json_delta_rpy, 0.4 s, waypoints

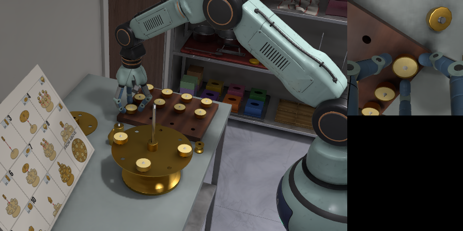R 505 -331 50, -1 0 -100, 96 -28 -1, 46, tips 0 -30 147, 26 16 147, -27 16 146. Base. Camera 394 942 901, -2 -82 -57, -100 -2 6

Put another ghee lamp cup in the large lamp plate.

{"arm": {"position": {"x": -0.1, "y": 0.0, "z": -6.6}, "rotation": {"roll": 0.1, "pitch": 0.3, "yaw": 0.4}, "grip": 0.22, "thumb": {"thumb_x": 0.0, "thumb_y": 8.2, "thumb_z": 0.0}, "index": {"index_x": -6.8, "index_y": -4.6, "index_z": -0.5}, "middle": {"middle_x": 6.2, "middle_y": -4.2, "middle_z": 0.0}}, "base": {"forward": -0.3, "left": 0.3, "turn_left": 0.0}}
